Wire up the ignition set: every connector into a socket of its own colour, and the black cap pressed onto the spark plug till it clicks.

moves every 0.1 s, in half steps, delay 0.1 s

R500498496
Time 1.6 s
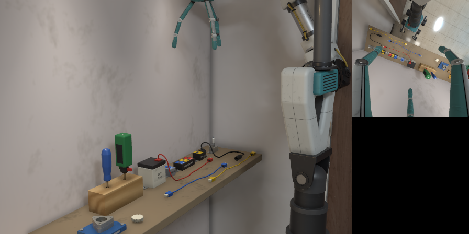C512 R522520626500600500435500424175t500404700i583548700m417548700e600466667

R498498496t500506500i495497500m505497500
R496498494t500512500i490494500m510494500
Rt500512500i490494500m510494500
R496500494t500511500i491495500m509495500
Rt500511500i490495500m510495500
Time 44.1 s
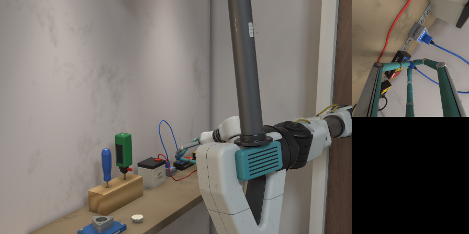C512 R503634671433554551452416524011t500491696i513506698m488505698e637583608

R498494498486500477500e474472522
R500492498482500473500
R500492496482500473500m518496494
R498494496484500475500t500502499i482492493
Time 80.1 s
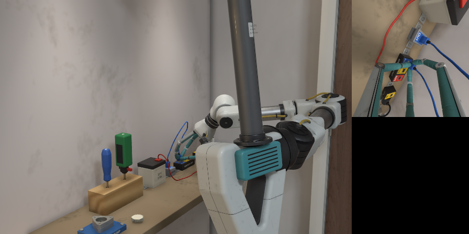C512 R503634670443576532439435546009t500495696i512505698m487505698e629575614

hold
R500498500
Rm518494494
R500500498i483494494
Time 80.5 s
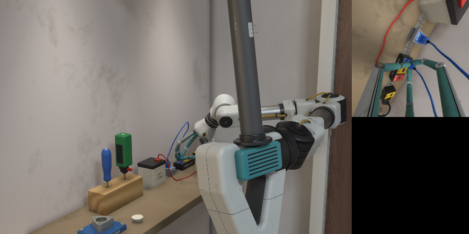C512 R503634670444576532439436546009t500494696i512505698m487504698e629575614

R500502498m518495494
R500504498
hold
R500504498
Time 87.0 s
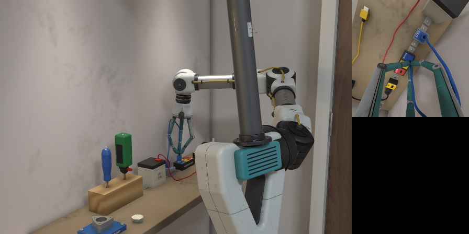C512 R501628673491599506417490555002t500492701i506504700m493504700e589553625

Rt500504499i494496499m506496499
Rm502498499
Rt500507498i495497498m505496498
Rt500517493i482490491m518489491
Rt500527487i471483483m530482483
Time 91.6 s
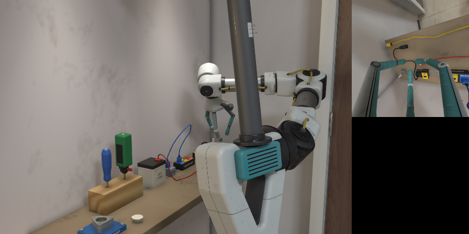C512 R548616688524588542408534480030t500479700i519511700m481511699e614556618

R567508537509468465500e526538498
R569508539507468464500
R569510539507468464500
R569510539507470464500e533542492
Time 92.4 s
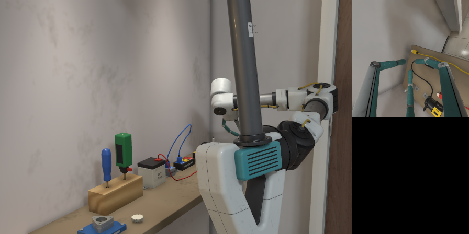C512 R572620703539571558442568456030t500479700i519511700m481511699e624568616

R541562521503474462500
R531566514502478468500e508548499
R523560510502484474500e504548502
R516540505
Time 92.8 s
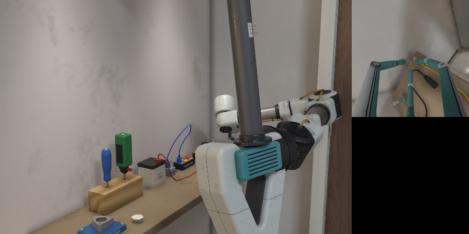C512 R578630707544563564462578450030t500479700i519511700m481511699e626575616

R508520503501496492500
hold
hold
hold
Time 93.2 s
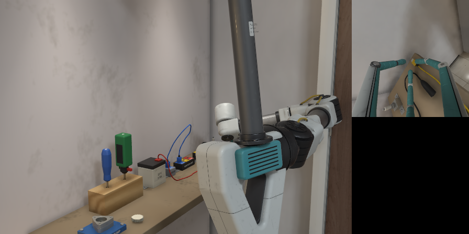C512 R579633708545561565466579449030t500479700i519511700m481511699e626577616

R498496496
hold
R502504500
R507516509502496498500
R513530515
R515534517502494498500
R513532515500496498500e502520500
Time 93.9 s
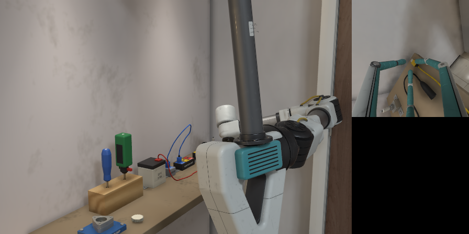C512 R580636710545560566467580449030t500479700i519511700m481511699e626578616

R511528513
R509518509i499499500
R506510504t500507498i491494497m508495498
R502502500t500502500i498499500m501499500
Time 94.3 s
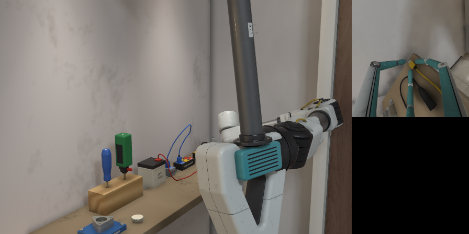C512 R582641712544560566469580449029t500479699i518510700m481511699e626580616

R500502498t500504501i497498501m503498501
Rt500502499i496498499m504498499
Rt500514495i482490493m518490494
Rt500523491i470483486m530484487
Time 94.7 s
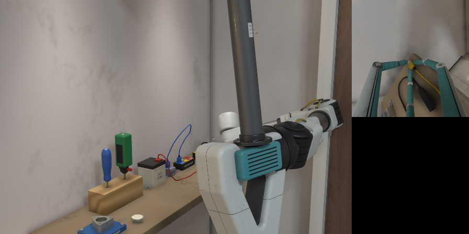C512 R582642713544560567469580449018t500485698i513507699m485507699e626580616

Rt500517494i473487489m527487489
Rt500517493i467485484m533485484
R500498496t500517493
Ri467485484
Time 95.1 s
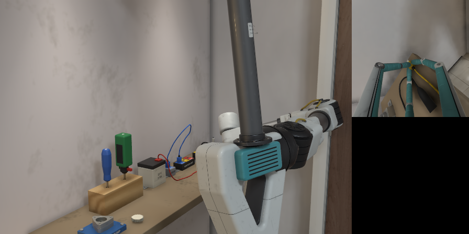C512 R582642713544560567469580449007t500495695i512502698m487503698e626580616

R500492496m533485484
R500480498
R498462498
R498446498
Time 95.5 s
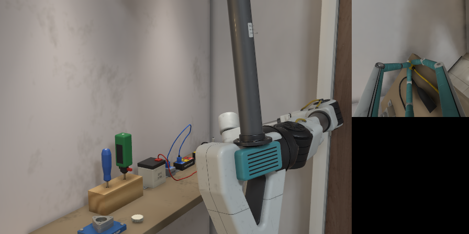C512 R582641712544560567469580449007t500496695i512502698m487503698e627580616

R498436498
R500432496
R500444496
R500464496
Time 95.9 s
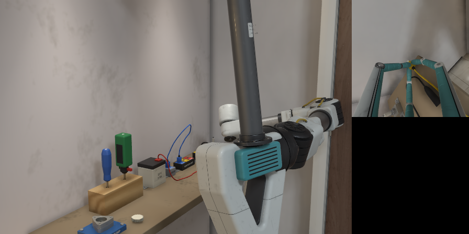C512 R582631713544560567469580449007t500496695i512502698m487503698e628578615

hold
hold
hold
R498496498
hold
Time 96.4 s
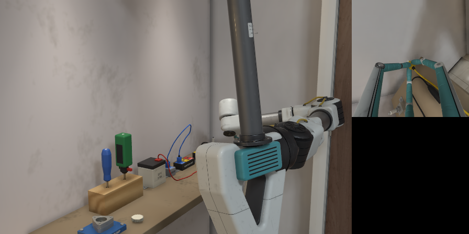C512 R582629712544560567469580449007t500496695i512502698m487503698e628578615

R498496500
hold
hold
R498496498
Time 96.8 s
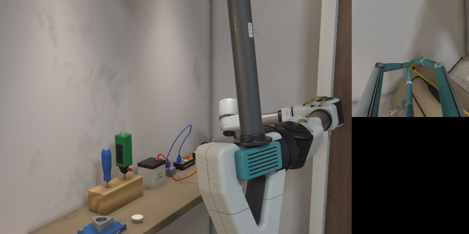C512 R582628713544560567469580449007t500496695i512502698m487503698e627578615

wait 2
R490480495503504512500
R482462493504508524500
R475448492503512536500
R473444490503516540500
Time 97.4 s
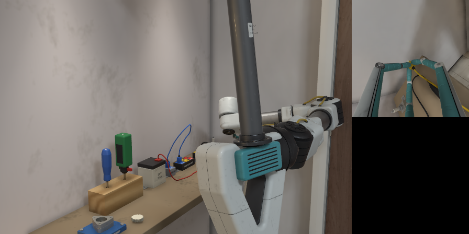C512 R580626713541562566461578451007t500496695i512502698m487503698e628577615

R473448492503518544500
R471452490503518544500
R467456490501518544500
R463460487501520544500
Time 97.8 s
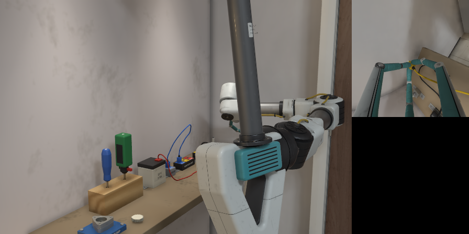C512 R575618711531571564439566457007t500496695i512502698m487503698e628576614

R457466487499520544500
R455472487499522544500e496486502
R453478486497520544500e496486502
R451484486497522544500
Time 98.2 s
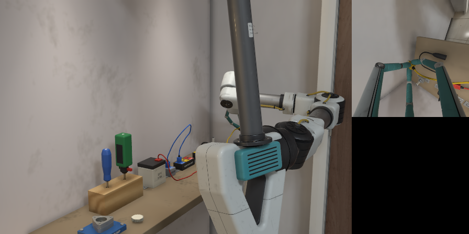C512 R567614710520577560420548465007t500496695i512502698m487503698e628573615

R451490486495522544500
R451494486493522542500
R451494486493522542500
R453494484491522541500
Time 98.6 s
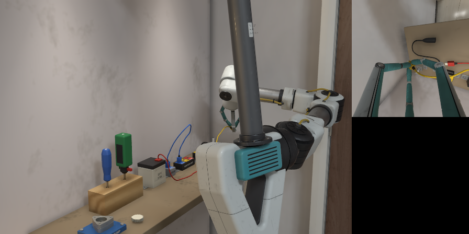C512 R558613707507582556407525475007t500496695i512502698m487503698e627572615

R451494484491524541500
R453496484491524541500
R451496486489524541500
R451496486489524541500
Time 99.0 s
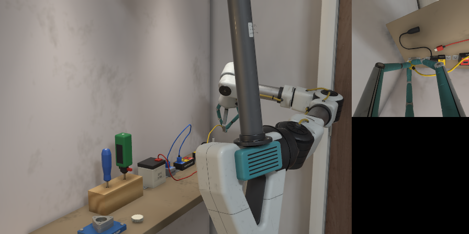C512 R549613705495585552401501487007t500496695i512502698m487503698e626572616

R451496486487524541500
R451496484487524539500
R451496484485522539500
R451496486483522539500
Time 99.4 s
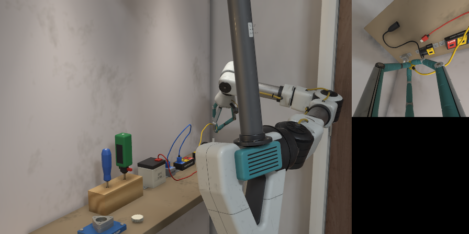C512 R540613703482586547402478502007t500496695i512502698m487503698e626573616

R451498486481524539500e498498502
R451502486481524539500e498498502
R453508486481524539500
R455514487481524537500
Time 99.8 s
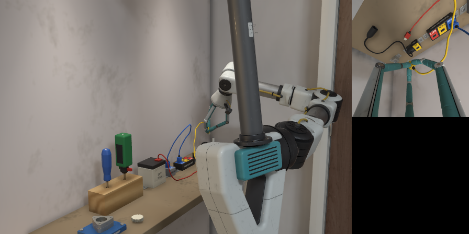C512 R531613701469586541411458518007t500496695i512502698m487503698e625572616

R461524491479522537500
R466532493477522536500
R476544496480520533500
R486552499482518527500
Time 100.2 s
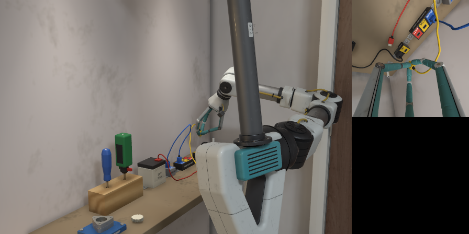C512 R524618699456582536425444535007t500496695i512502698m487503698e626575616

R492556499489510517500
R494552500
R496536500
hold
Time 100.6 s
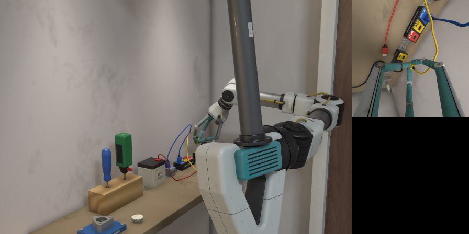C512 R522627700450580533433440544007t500496695i512502698m487503698e627577615

hold
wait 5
R500496494
hold
hold
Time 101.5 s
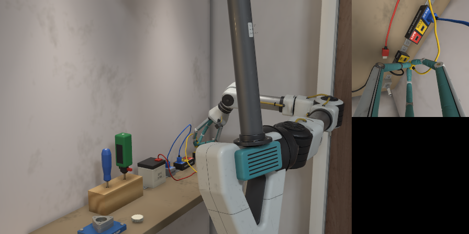C512 R522628700450580533433440543007t500496695i512502698m487503698e628577615

R500496498500502500500
hold
hold
R504508496500502500500
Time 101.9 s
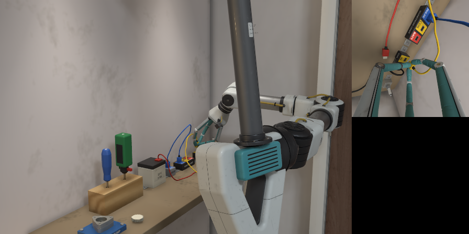C512 R522628700451580534433440544007t500496695i512502698m487503698e628577615

R508518497498504500500
R508520497
R504514498
R500506498
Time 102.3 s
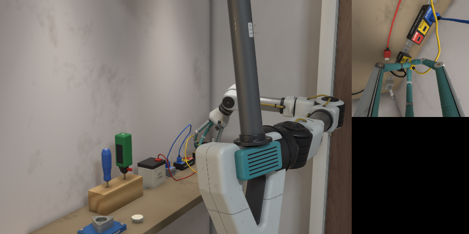C512 R523631700451580534434441546007t500496695i512502698m487503698e628578615

R498504498
R496502498
R494504500
R494504502
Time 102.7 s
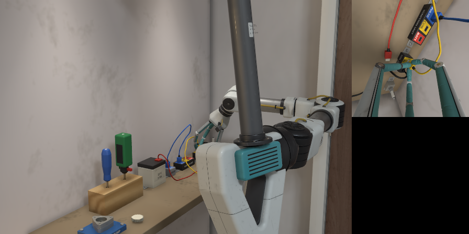C512 R523632700451580534434441546007t500496695i512502698m487503698e628578615

R494504502
hold
R498502498
R500506496
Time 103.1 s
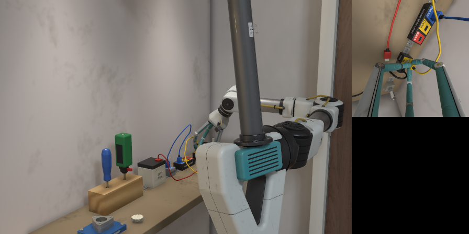C512 R522632700451580534434441546006t500497694i512503698m487503698e627578615

R500508496
R500510496t500514495i466485484m534484484
R500512496
R500514496
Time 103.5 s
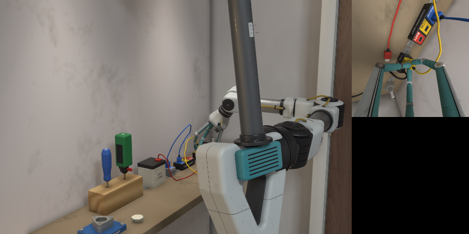C512 R523633700451580534434440546006t500497694i512503698m487504698e628579615

R500516496i466483483
hold
hold
R498512498
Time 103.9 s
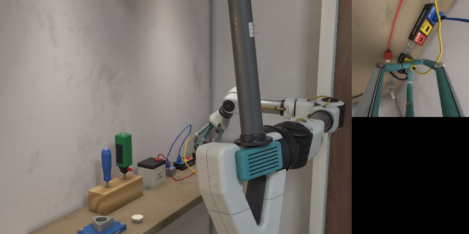C512 R523633700451580534434440545006t500498694i512504698m487504698e628579615

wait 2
R498506498
R498502498t500509497i473487488m526487489
R500500498t500503499i491496497m509495497
R500498496498500496500t500499500i501500500m500501500
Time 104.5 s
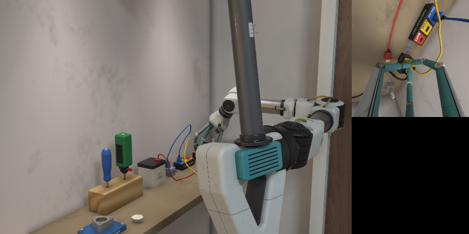C512 R523633700451580534434440546007t500497695i512504698m487504698e628579615

R498492500491500487500i501501500m499501500e471482518
R492484501484498475500t500498500i501500500m499500500e441470534
R488474505476498466500t500497500i501501500m499500500e412454546
R486472505475498462500t500492501i504503500m496503500e396452548
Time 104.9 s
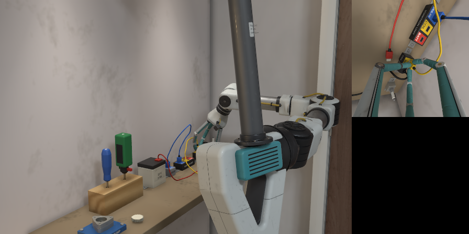C512 R523633700460587528428451549012t500495694i515505699m485505699e621575619

R486468505475498462500t500489503i504505500m496505500e386452546
R488470503475498460500t500489504e376460543
R488474503473498460500t500492503i501503500e365460538
R488476503475498462500t500495502m500501501
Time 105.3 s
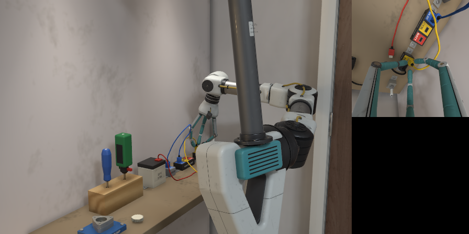C512 R522629701480597513419476554028t500482699i518509699m481510699e602567626

R490480501482500475500t500497501
R494486498491500485500
Rt500499500i501501501
hold
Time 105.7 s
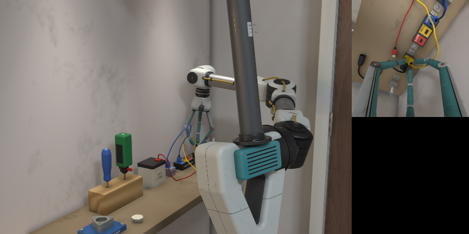C512 R522627701491600505417490555030t500479699i519510699m481511700e590564628

Ri501502501
Ri500501500
hold
hold
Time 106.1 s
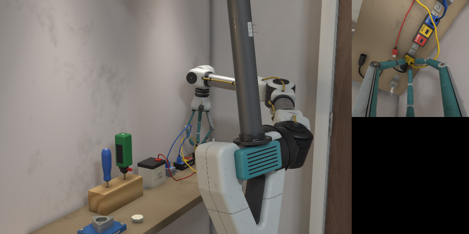C512 R522627701492600505417490555031t500478699i519511700m481511700e590564628

hold
hold
hold
R492496497t500501500i499499500m502499500
R486496499t500503499i496498499m504498499
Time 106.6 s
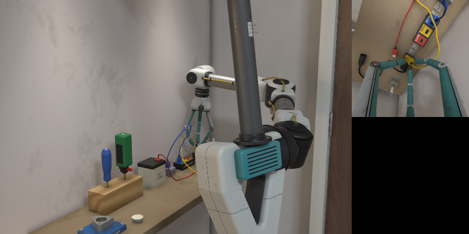C512 R522627701491600505417490555030t500478699i519511700m481510700e590564628

R484496499t500511497i485491495m515492495
Rt500504500i497498500m504498500
Rt500501501i499499501m501499501
Rt500500502i501501503m499500503
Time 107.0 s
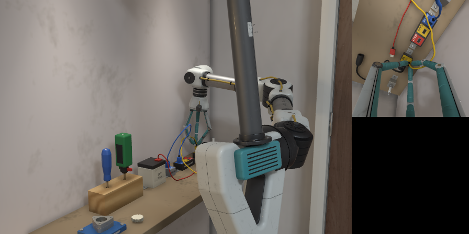C512 R520627701492600505417490555015t500484699i512506699m489507699e588564628

Rt500503501i497499501m503498501
Rt500504500i496498500m504498500
Rt500505500i495497500m505497500
Rt500505500i495497500m505497500
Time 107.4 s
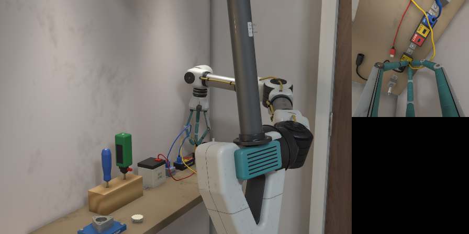C512 R520627701491600505417490555006t500489699i508504700m493504700e588564628

Rt500505500i495498500m505498500
Rt500506500i495497500m506497500
R500498496t500506499i495497499
Rt500508499i494497499m503498499
Rt500511496i488493495m513493494
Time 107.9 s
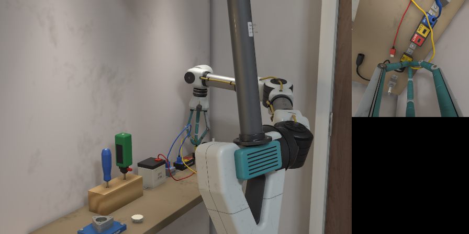C512 R520627701491600505417490555001t500491701i505503701m494503701e588564628

Rt500521491i476486488m525485487
Rt500530485i464479479m537478478
Rt500531485i464478478m536478478
R502500496
R504500496
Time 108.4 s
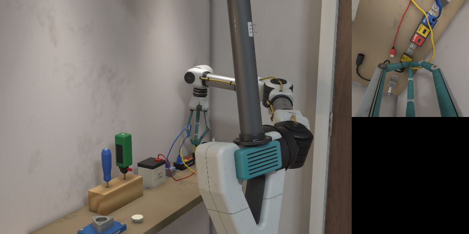C512 R520627701492600505417490555000t500493700i504503700m496503700e588564628

R508502499
R508504499
R508506497
R506510496
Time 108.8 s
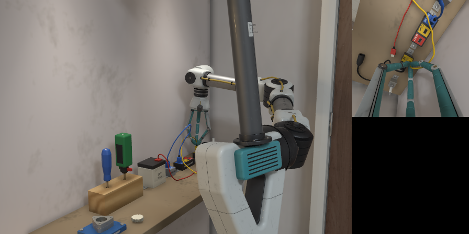C512 R521627701491599505417490555000t500493700i504503700m497503700e589564628

R504516494
R502522496
R502526496
R502530498
